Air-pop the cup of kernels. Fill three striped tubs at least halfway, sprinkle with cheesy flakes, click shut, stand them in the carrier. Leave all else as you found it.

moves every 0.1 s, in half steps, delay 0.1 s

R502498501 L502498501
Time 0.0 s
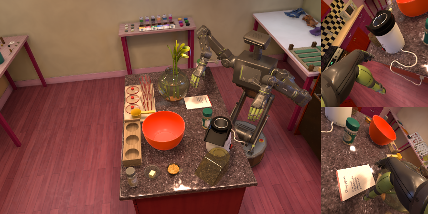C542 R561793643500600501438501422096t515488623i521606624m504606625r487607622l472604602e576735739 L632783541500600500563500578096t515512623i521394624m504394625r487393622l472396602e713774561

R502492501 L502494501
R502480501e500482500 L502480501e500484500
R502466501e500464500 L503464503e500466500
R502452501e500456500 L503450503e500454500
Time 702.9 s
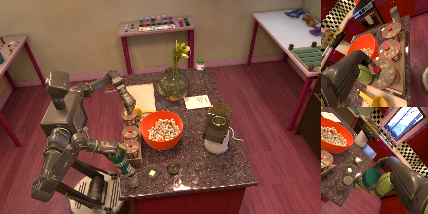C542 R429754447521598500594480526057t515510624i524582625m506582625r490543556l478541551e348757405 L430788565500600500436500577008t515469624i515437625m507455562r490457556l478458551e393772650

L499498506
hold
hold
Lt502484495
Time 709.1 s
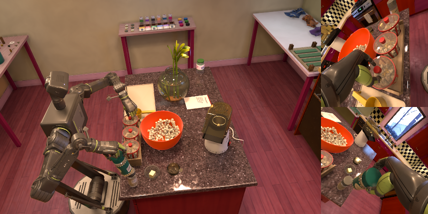C542 R429754448521598500594480526057t515510624i524582625m506582625r490543556l478541551e348757405 L430801566500600500436500577022t515479625i515428626m507456574r490459565l478461559e389778652

L498478501
L504464507
L518456517500496500500
L540460529500492500500
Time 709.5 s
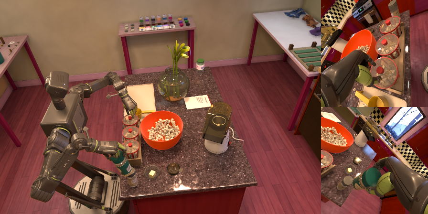C542 R429754448521598500594480526057t515510624i524582625m506582625r490543556l478541551e348757405 L431796567500600500436500576022t515479625i515428626m507456574r490459566l478461559e390777652

L563478545500486500500
L579492557500482500500
L584502560500482498500
L586504561500482498500
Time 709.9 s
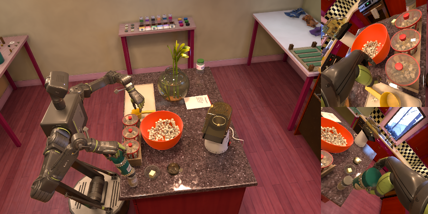C542 R429754448521598500594480526057t515510624i524582625m506582625r490543556l478541551e348757405 L446792576499600500428499569022t515479625i515428626m507456574r490459566l478461559e391774652

L586504561500482500500
L586504561500482498500
L586504561500482498500
L586504561500482498500
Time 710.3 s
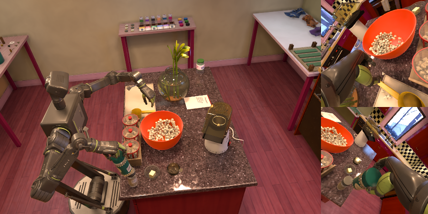C542 R429754448521598500594480526057t515510624i524582625m506582625r490543556l478541551e348757405 L465794589499600500419500559022t515479625i515428626m507456574r490459566l478461559e393775650

L586504559500482498500
L581508555500482498500e527484474
L572518551500484498500e525490473
L556536541500488498500
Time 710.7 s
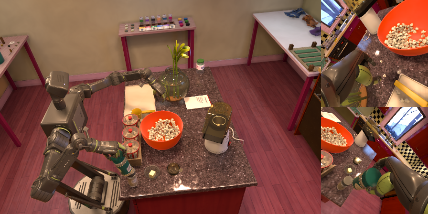C542 R430754448521598500594480526057t515510624i524582625m506582625r490543556l478541551e348757405 L484796601499600500412500547022t515479625i515428626m507456574r490459566l478461559e398773645

L532566522502492499500
L512586511
L501592504
L497582503
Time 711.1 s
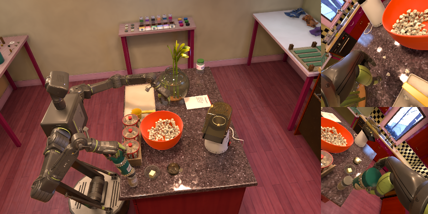C542 R430754448521598500594480526057t515510624i524582625m506582625r490543556l478541551e348757405 L491811606500600501410499543022t515479625i515427626m507456574r490459566l478461559e400777642

L498560501
L498534500
hold
Rt501532494 L498500500
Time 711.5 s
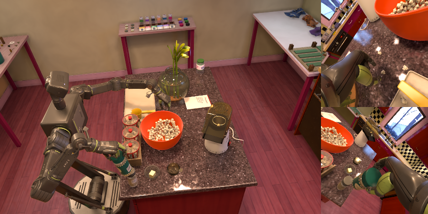C542 R429754448521598500594480526057t515510624i524582625m506582625r490543556l478541551e348757405 L491822606500600501410500543022t515479625i515427626m507456574r490459566l478461559e398784642

hold
hold
L498504501
Rt501533493i499484498 L498512501
L496522499
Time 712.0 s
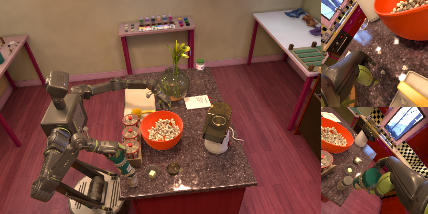C542 R429754448521598500594480526057t515510624i524582625m506582625r490543556l478541551e348757405 L491823606500600501410500543022t515479625i515427626m507456574r490459566l478461559e398784642

L496530499
L498530500
L498526501
L498518501
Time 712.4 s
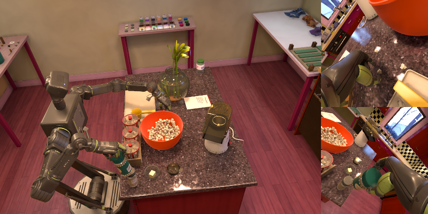C542 R429754448521598500594480526057t514510624i524582625m506582625r490543556l478541551e348757405 L491830605500600500410500543022t515479625i515427626m507456574r490459566l478461559e398787641

L498510501
Rt503533493
hold
L498498501
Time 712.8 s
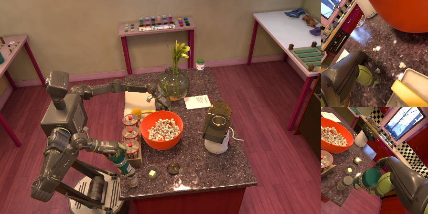C542 R429754448521598500594480526057t514510624i524582625m506582625r490543556l478541551e348757405 L491832605500600501410500543022t515479625i515427626m507456574r490459566l478461559e397788641

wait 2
L498502501
L498506501
L498508500
L498506500
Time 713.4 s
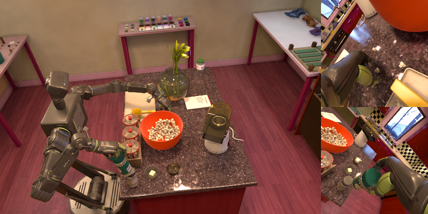C542 R429754448521598500594480526057t514510624i524582625m506582625r490543556l478541551e348757405 L491833605500600501410500543022t515479625i515427626m507456574r490459566l478461559e397789641

Rt504533494 L498506500
L498508501
L498498501
hold
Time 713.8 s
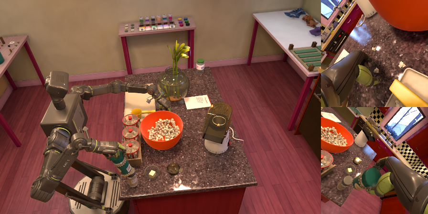C542 R429754448521598500594479526057t516510624i524582625m506581625r490543556l478541551e348757405 L491834605501600500410500543022t515479625i515428625m507456574r490459566l478461559e397789640

hold
L498498501
hold
hold
Rt502534492
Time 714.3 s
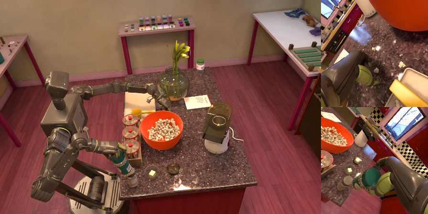C542 R429754448521598500594480526057t516510624i524582625m506581625r490543556l478541551e348757405 L491834605500600500410500543022t515479625i515428626m507456574r490459566l478461559e397789640

L498496501
hold
Rt502536492i498482498m500482495 L498494501
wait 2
Rt502534493i498484498m499483496
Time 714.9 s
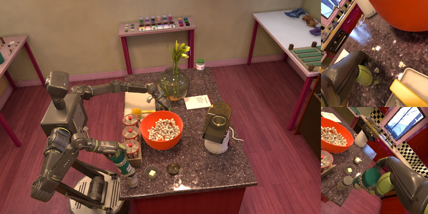C542 R429754448521598500594480526057t516510624i524582626m506582625r490543556l478541551e348757405 L490833605500600500410500543022t515479625i515428626m507456574r490459566l478461559e397789641

Rt502533493
Rt501532494i498485498m500484496 Lt500493500i500506500
Lt500487500i500512500
Lt500488500i500513500
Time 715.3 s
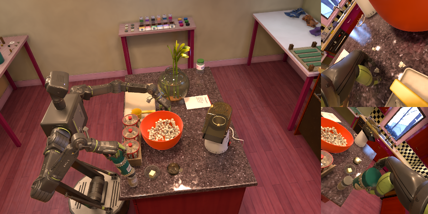C542 R429754448521598500594480526057t516510624i524582626m506582625r490543556l478541551e348757405 L490833605500600500410500543020t515478625i515429626m507456574r490459566l478461559e397789641

Rt502533493i499484498m500483496 Lt500495499i500505499m500500499
Lt500497500i500504500m499500500
Lt501496499i501505499m500500499
Lt500498500i500502500m500501500
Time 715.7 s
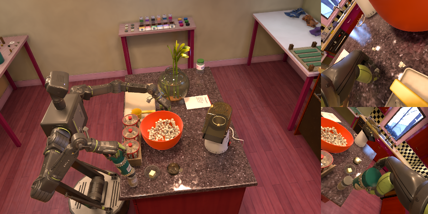C542 R429754448521598500594480526057t515510624i524582626m506582625r490543556l478541551e348757405 L490833605500600500410500543004t515467624i515439625m506456574r490459566l478461559e397789641

hold
Lm500500501
Rt502532494i498485498m500484496
hold
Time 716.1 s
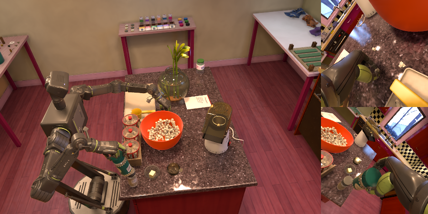C542 R429754448521598500594480526057t515510624i524582626m506582625r490543556l478541551e348757405 L490833605500600500410500543001t515465624i516441625m506457574r490459566l478461559e397789641

hold
hold
hold
hold
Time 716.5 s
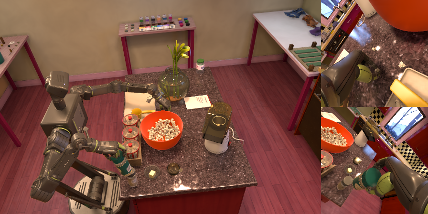C542 R429754448521598500594480526057t515510624i524582626m506582625r490543556l478541551e348757405 L490833605500600500410500543002t515465624i516441625m506456575r490459566l478461559e397789641

hold
Rt502533493i498484498m500483496
hold
hold
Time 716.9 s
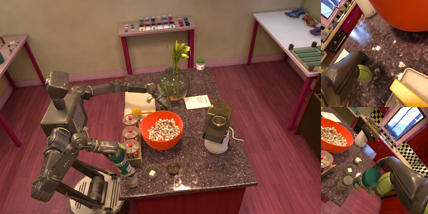C542 R429754448521598500594480526057t515510624i524582626m506582625r490543556l478541551e348757405 L490833605500600500410500543002t515465624i516441625m506456575r490459566l478461559e397789641

hold
hold
hold
hold
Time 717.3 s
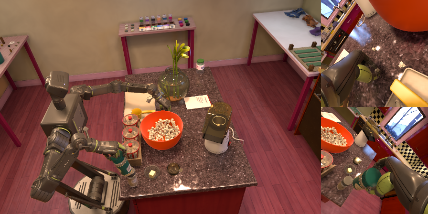C542 R429754448521598500594480526057t515510624i524582626m506582625r490543556l478541551e348757405 L490833605500600500410500543002t515465624i516441625m506456575r490459566l478461559e397789641

hold
hold
hold
hold
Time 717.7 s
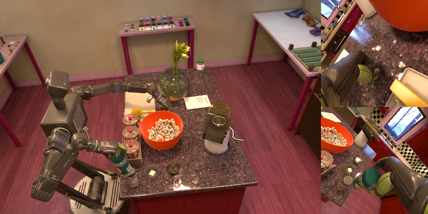C542 R429754448521598500594480526057t515510624i524582626m506582625r490543556l478541551e348757405 L490833605500600500410500543002t515465624i516441625m506456575r490459566l478461559e397789641

hold
hold
hold
hold
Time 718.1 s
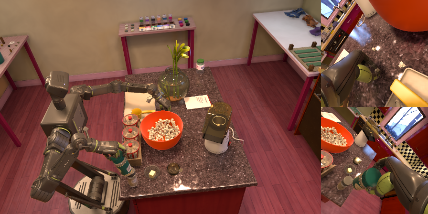C542 R429754448521598500594480526057t515510624i524582626m506582625r490543556l478541551e348757405 L490833605500600500410500543002t515465624i516441625m506456575r490459566l478461559e397789641

hold
Rt501532494i499485498
hold
hold
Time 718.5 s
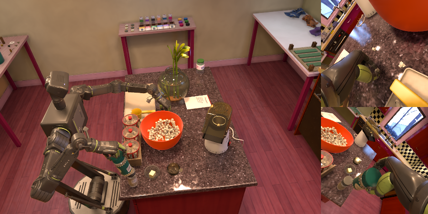C542 R429754448521598500594480526057t515510624i524582626m506582625r490543556l478541551e348757405 L490833605500600500410500543002t515465624i516441625m506456575r490459566l478461559e397789641

hold
hold
hold
hold
